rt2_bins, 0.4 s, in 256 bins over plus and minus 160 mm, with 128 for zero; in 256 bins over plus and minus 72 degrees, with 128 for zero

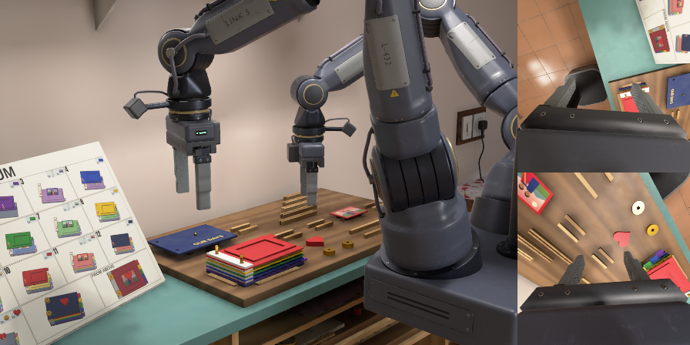R 454 12 116, 0 0 -100, -80 60 0, 68. L 320 430 230, 0 0 -100, 94 -34 0, 96. Base. Camera -524 1078 519, 71 -67 -24, -69 -73 -2

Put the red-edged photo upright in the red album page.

0 145 39 127 128 128 173 99 128 128 128 128 128 128 33 128 128 128
